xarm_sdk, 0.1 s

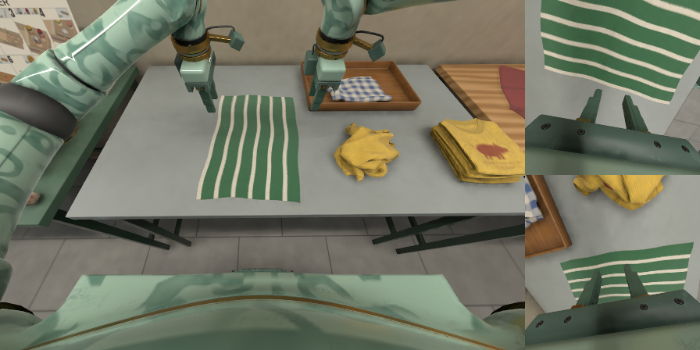R 572 -136 971, 11 0 -99, -99 1 -11, 41. L 565 133 969, 9 -1 -100, -100 0 -9, 38. Base. Head 0 60. Camera 169 1 1271, 50 0 -87, 0 -100 0
right.set_servo_cartesian([571.9, -136.1, 971.3, -173.7, -0.1, -90.6])
right.set_gripper_position(313)
left.set_servo_cartesian([565.5, 133.2, 968.9, -174.8, -0.4, -90.2])
left.set_gripper_position(293)
base.move(0.0, 0.0, 0.0)
head.move(0.0, 60.2)

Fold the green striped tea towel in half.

right.set_servo_cartesian([571.9, -136.7, 971.2, -173.7, -0.1, -90.6])
left.set_servo_cartesian([565.5, 132.6, 969.0, -174.8, -0.3, -90.2])
base.move(-8.0, 31.1, 0.0)
